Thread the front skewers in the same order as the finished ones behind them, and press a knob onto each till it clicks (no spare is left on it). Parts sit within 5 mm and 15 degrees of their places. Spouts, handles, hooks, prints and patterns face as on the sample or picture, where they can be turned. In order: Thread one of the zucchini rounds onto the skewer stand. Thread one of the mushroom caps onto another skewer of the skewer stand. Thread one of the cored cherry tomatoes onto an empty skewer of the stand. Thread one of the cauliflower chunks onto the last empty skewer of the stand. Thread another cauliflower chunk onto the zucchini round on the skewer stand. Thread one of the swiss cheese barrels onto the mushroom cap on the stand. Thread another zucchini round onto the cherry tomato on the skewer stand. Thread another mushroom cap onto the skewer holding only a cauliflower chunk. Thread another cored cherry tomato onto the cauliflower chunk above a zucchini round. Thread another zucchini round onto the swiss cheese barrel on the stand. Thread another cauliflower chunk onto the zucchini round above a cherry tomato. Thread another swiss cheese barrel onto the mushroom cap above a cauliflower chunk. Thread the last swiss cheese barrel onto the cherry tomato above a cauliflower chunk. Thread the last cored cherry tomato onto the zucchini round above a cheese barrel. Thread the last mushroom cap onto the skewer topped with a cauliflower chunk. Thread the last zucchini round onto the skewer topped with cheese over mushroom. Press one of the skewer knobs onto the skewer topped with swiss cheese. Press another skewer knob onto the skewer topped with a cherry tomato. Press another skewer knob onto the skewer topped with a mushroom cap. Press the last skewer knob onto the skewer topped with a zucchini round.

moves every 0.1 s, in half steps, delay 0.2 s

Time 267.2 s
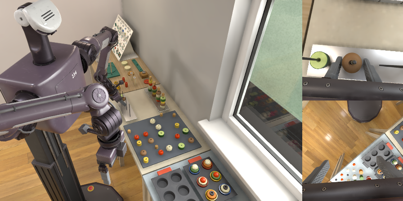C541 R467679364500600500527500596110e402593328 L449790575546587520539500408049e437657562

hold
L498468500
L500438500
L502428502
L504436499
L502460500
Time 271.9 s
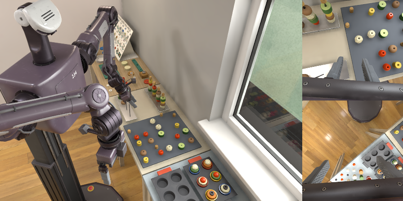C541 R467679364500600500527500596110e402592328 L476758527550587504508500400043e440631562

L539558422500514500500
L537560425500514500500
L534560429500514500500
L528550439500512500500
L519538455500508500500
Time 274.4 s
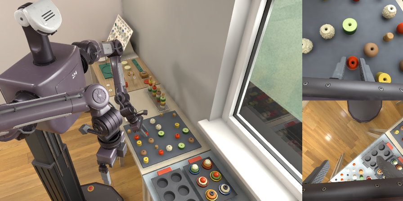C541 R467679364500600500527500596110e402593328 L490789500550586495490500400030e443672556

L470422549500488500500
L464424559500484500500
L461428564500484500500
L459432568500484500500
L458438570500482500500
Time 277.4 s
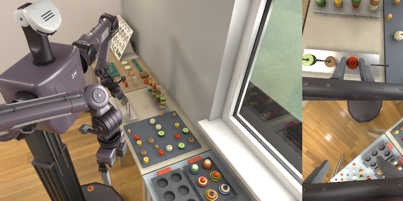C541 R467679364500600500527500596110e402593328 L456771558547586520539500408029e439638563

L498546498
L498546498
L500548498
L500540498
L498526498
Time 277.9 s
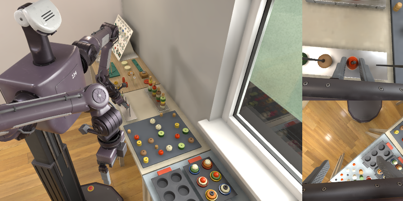C541 R467679364500600500527500596110e402593328 L456784558547586520539500408029e438651563

L498512498498500500514
L500504498
hold
hold
hold
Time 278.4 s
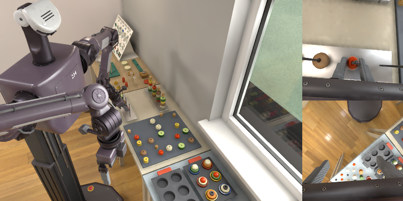C541 R467679364500600500527500596110e402593328 L456790558546587519539500408041e438657562

hold
hold
hold
L496498499
L498494498500500500503
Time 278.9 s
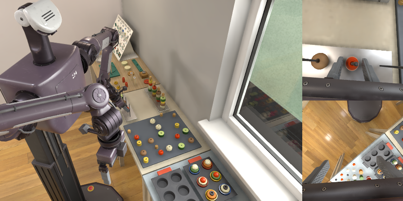C541 R467679364500600500527500596110e402593328 L456790558546587519539500408043e438657562

L498474498
L498448500
L498422500
L500406498
L505402493
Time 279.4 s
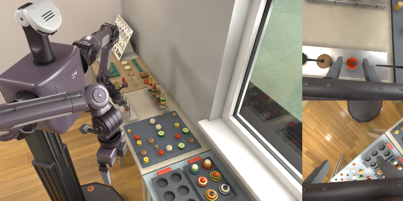C541 R467679364500600500527500596110e402593328 L456782558546587519539500408046e438651563

L514406487
L532420477500502500500
L552442464500504500500e491436488
L566482455500506500500
L573518451500506500500
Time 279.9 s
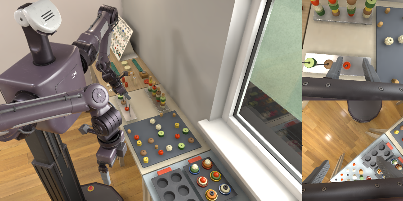C541 R467679364500600500527500596110e402593328 L464757553546587519537500407046e439623561

L573538451500504500500
L571544452500504498500
L570548452500506498500
L566550453500506500500
L565550451500504500500
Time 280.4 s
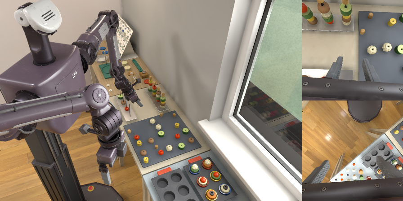C541 R467679364500600500527500596110e402593328 L482765541547586517533500406046e439632563

L564550454500504500500
L551542462500504500500
L537532474500504500500
L517516486
hold
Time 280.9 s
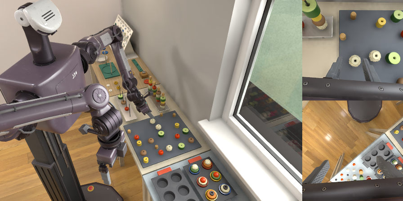C541 R467679364500600500527500596110e402593328 L499779530548587515529500404046e443654561

hold
L495518497
L497538497500500500495
L499540496
L500532498500500500495
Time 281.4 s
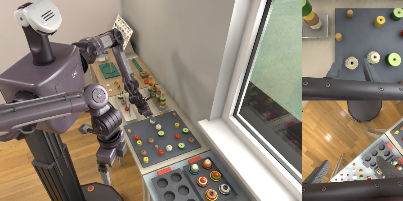C541 R467679364500600500527500596110e402593328 L501784529548587514528500404046e444661560

L498520500
L496510501
L498502498500500500495
hold
L500498498
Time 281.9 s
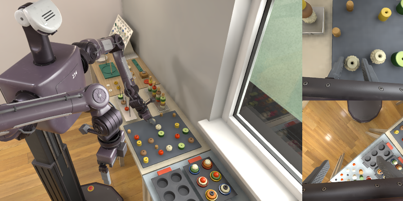C541 R467679364500600500527500596110e402593328 L501790529547587514528500404041e444665558

hold
hold
L498498500502500498495
hold
L496498499500500500495
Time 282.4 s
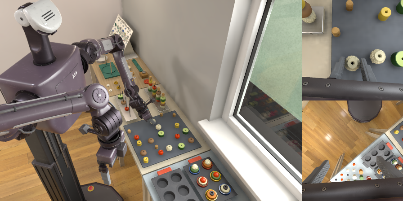C541 R467679364500600500527500596110e402593328 L501790529548587514528500404033e444666558

hold
L498498498500500500495
L500498498500500500504
hold
L496494501
L488476503
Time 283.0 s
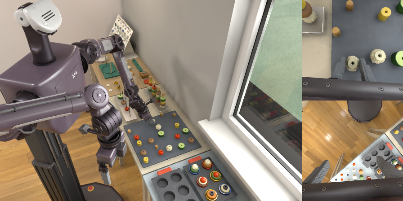C541 R467679364500600500527500596110e402593328 L501790528548587514528500404031e444666558

L477454507500498500500
L460438513500496500500
L444430516500496500500
L439428519500496500500
L435430520500494500500
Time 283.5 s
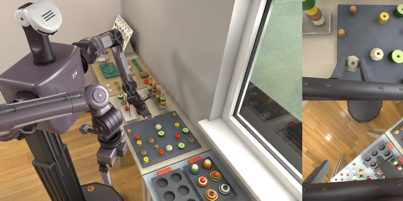C541 R467679364500600500527500596110e402593328 L496781530547587515530500405031e443656561

L433434521500494500500
L431438521500494500500
L425446524500494500500
L422456525502494498500
L431474523502494498500
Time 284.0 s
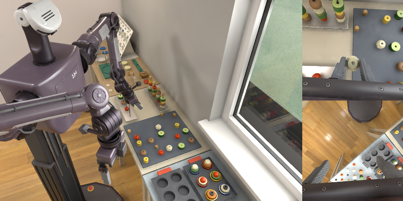C541 R467679364500600500527500596110e402593328 L477761537546587517535500406031e440630562

L447490518500496500500
L470498511500498500500
hold
hold
hold
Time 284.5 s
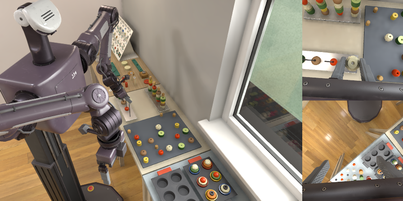C541 R467679364500600500527500596110e402593328 L463756542546586520539500408031e441627561

hold
hold
L495500497
L497502497
hold
hold
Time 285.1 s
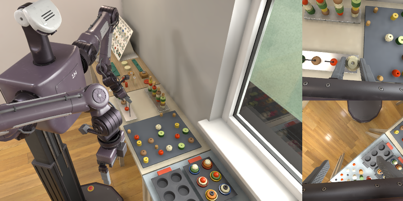C541 R467679364500600500527500596110e402593328 L463757541546587520539500408031e441627561

hold
L496508499
L496518499
L496522501
L498524500
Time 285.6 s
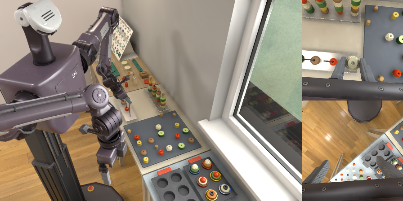C541 R467679364500600500527500596110e402593328 L463758541546586520539500408031e441628561

L498538498
L497552497
L497560497
L497562497
L497564497
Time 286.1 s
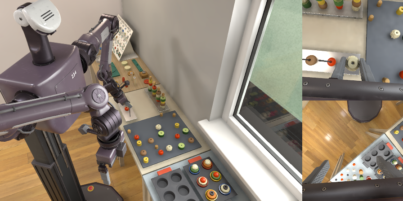C541 R467679364500600500527500596110e402593328 L463768542547586520539501408031e440638563

L497564497498500502504
L497564497
L499560496
L499544496
L499528496498500500515
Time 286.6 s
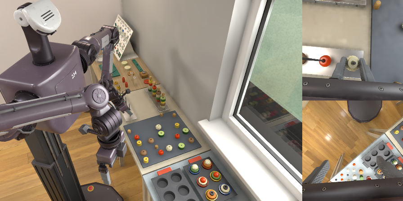C541 R467679364500600500527500596110e402593328 L463786542546586520539501408030e438656562

hold
hold
hold
hold
hold
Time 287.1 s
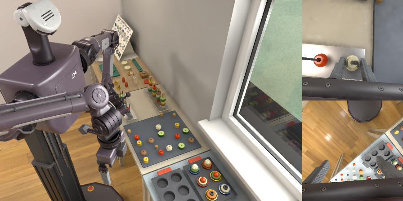C541 R467679364500600500527500596110e402593328 L463790541546587520539500408042e438659562

hold
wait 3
L498498500
hold
hold
hold
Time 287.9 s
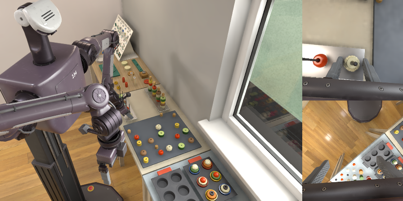C541 R467679364500600500527500596110e402593328 L463790542546587520539500408045e438659562

L498474498
L498446498
L498424498
L500408498
L505404495500502500500
L514408489500504498500e499408496
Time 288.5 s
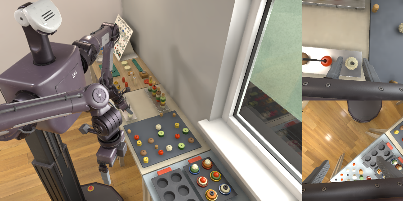C541 R467679364500600500527500596110e402593328 L463777542546587520539500408045e439650563

L534424478500508498500
L554446468500510500500
L567486461500512500500
L575524457500512500500
L575542459500512500500
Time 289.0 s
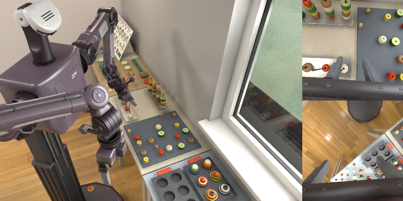C541 R467679364500600500527500596110e402593328 L473757536547587517533500406045e439628562

L571546460500512500500
L569548459500512500500
L571546458500514500500
L571546458500514500500
L569544459500512500500
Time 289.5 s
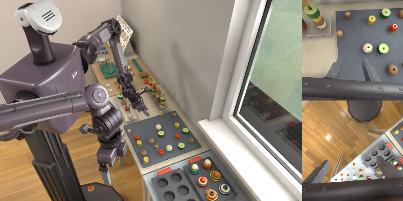C541 R467679364500600500527500596110e402593328 L494770525549587511522500402045e441645563

L558534463500510500500
L541524473500508498500
L519512486
hold
hold
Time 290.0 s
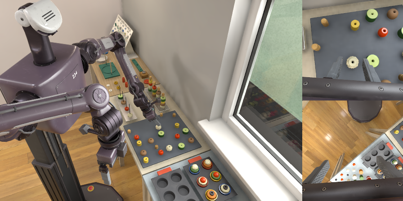C541 R467679364500600500527500596110e402593328 L510780515550587506512500401045e445663558

hold
L498522498
L498544498500500500495
L497544497
L498532498500500500495
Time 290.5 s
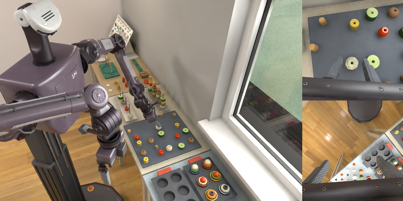C541 R467679364500600500527500596110e402593328 L510783515550587506512500401045e446665558

L498518498
L496510501
L496504499500500500495
hold
hold
